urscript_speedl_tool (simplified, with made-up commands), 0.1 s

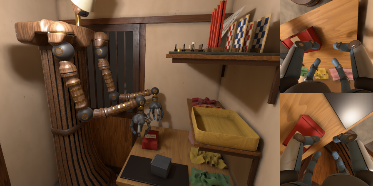R 15 646 1113, 1 100 4, -99 1 14, 67, tips 0 -43 179, 43 0 179, 0 43 179, -43 0 179. L 174 649 1392, 5 96 -26, -23 26 94, 70, tips 0 45 179, 45 0 179, 0 -45 179, -45 0 179. Base. Camera 1624, 0 26 96, 100 -2 0

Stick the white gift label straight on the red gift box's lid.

right: speedl(in_tool([0.181, -0.010, -0.067, 0.27, 0.00, -0.01]), a=5)
right: rq_move(168)
right: set_thumb([0.000, 0.000, 0.000])
right: set_index([0.000, 0.000, 0.000])
right: set_middle([0.000, 0.000, 0.000])
right: set_ring([0.000, 0.000, 0.000])
left: speedl(in_tool([0.000, 0.000, 0.000, 0.00, 0.00, 0.00]), a=5)
left: rq_move(163)
left: set_thumb([0.000, 0.000, 0.000])
left: set_index([0.000, 0.000, 0.000])
left: set_middle([0.000, 0.000, 0.000])
left: set_ring([0.000, 0.000, 0.000])
set_base([0.000, 0.000, 0.00])
